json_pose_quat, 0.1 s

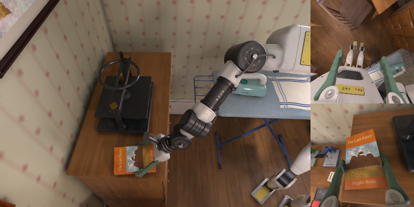R 793 -620 36, 57 -42 -70, -60 -80 0, 114. L 351 -60 379, 0 0 -100, 0 -100 0, 124. Camera 932 -284 877, -37 -49 -79, -76 65 -5
{"right": {"position": [0.793, -0.620, 0.036], "rotation": [0.122, 0.877, -0.289, 0.364], "gripper": 0.114}, "left": {"position": [0.351, -0.060, 0.379], "rotation": [0.000, -1.000, 0.000, 0.001], "gripper": 0.124}}

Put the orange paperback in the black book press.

{"right": {"position": [0.758, -0.624, 0.046], "rotation": [0.133, 0.867, -0.316, 0.361], "gripper": 0.104}, "left": {"position": [0.350, -0.060, 0.379], "rotation": [0.000, -1.000, 0.000, 0.000]}}
